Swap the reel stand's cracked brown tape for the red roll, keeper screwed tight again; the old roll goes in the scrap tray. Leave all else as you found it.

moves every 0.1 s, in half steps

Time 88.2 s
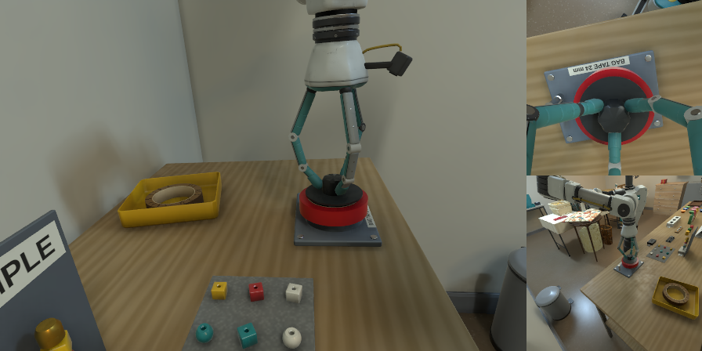C522 R524549362500600500421500438029t500480699i517510699m481512699e602451395

hold
hold
hold
hold
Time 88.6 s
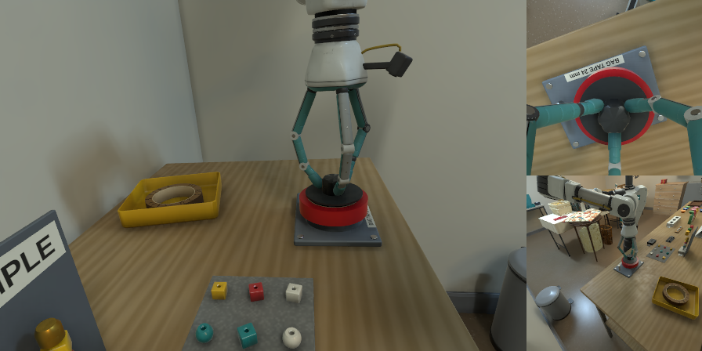C522 R524549362500600500416500445029t500480699i517510699m481512699e602451395

Rt501512497i486496496m515489495
R498496499502490501500t500504499i495499499m505496499
R498496499502452501500t500499500i501500500m499500500e507508503
R498498499500408500500t500499500i501501500m499501500
R498498499500372500500t500499500i501501500m499501500
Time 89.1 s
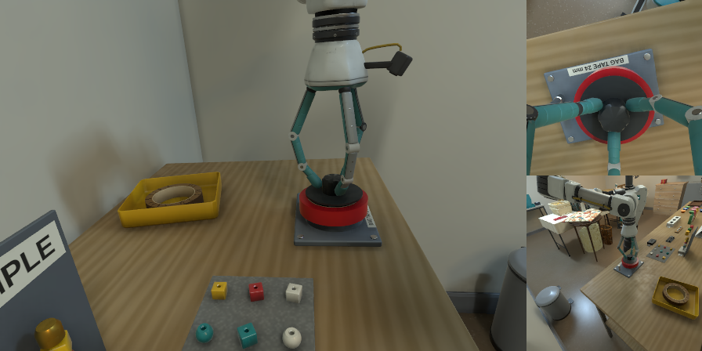C522 R523549362500600500428500431033t500477699i519512699m480512699e602451395

R500498497500352500500t500498500i502501500m498502500e510528510
R500498497500346500500t500497500
R500498497500344500500
R500498497500342500500t500498500i502501500e508524509
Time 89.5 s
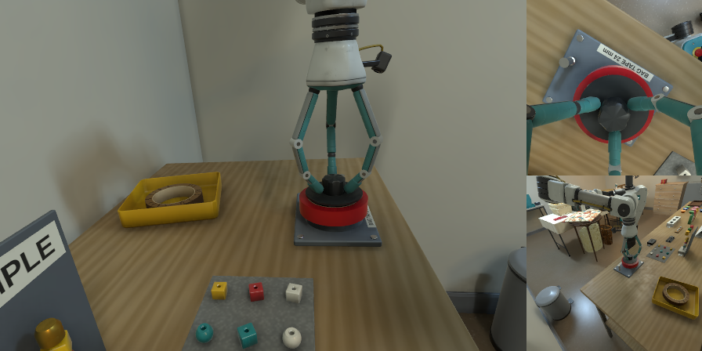C522 R523549362500600500497500400038t500475699i521513699m478514699e602456396

R500498497500342500500i502501500m499500500
R500498497500342500500t500499500i502501500
R500498497502344501500
R500498497502344501500e508522506
